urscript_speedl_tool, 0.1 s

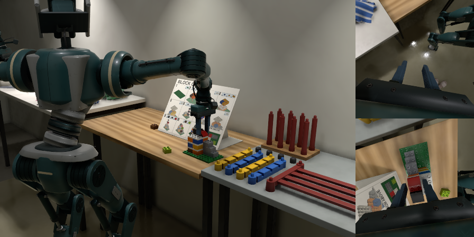R 107 478 1462, 0 100 0, -75 0 -66, 40. L -845 263 1778, 34 94 -1, -4 1 -100, 40. Base. Camera 584, 0 28 96, 100 1 0

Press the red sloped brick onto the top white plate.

speedl(in_tool([0.000, 0.000, 0.000, 0.00, 0.00, 0.00]), a=5) # right
rq_move(150) # right
speedl(in_tool([0.000, 0.000, 0.000, 0.00, 0.00, 0.00]), a=5) # left
rq_move(161) # left
set_base([0.000, 0.000, 0.00])
